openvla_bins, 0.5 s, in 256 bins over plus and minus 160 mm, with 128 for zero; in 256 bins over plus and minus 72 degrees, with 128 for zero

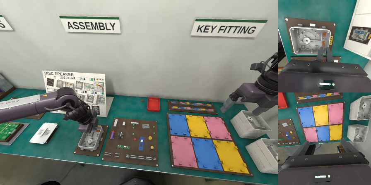R 393 71 408, 0 70 71, 99 8 -8, 110. L -258 203 616, 2 60 80, 9 -80 59, 8. Base. Camera 646, 0 -70 -71

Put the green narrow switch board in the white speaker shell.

128 128 128 128 128 128 255 179 138 103 123 128 129 43 128 128 128
